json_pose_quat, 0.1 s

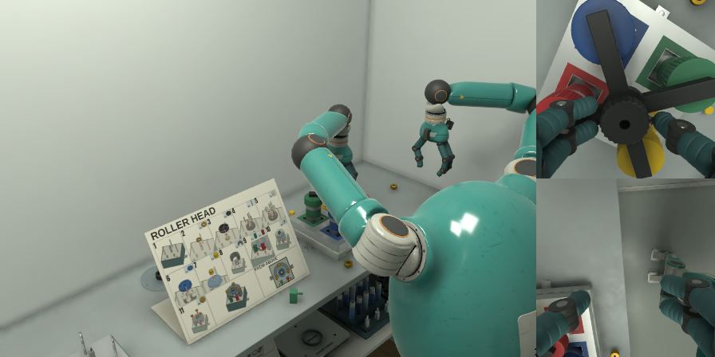R 370 -269 243, -3 0 -100, -99 -14 3, 60, tips 0 -39 146, 12 38 147, -12 38 147. L 536 -39 174, 1 0 -100, 81 59 1, 46, tips 0 32 145, 12 -31 146, -12 -31 147. Base. Camera -626 894 979, 76 -45 -46, -52 -85 -4
{"right": {"position": [0.370, -0.269, 0.243], "rotation": [0.011, 0.756, -0.654, -0.009], "gripper": 0.060, "thumb": [0.000, -0.039, 0.146], "index": [0.012, 0.038, 0.147], "middle": [-0.012, 0.038, 0.147]}, "left": {"position": [0.536, -0.039, 0.174], "rotation": [0.002, 0.453, 0.892, 0.003], "gripper": 0.046, "thumb": [0.000, 0.032, 0.145], "index": [0.012, -0.031, 0.146], "middle": [-0.012, -0.031, 0.147]}, "base": [0.000, 0.000, 0.000]}

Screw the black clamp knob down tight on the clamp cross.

{"left": {"position": [0.536, -0.038, 0.174], "rotation": [0.003, 0.232, 0.973, -0.001], "thumb": [0.000, 0.033, 0.145], "middle": [-0.012, -0.031, 0.146]}}
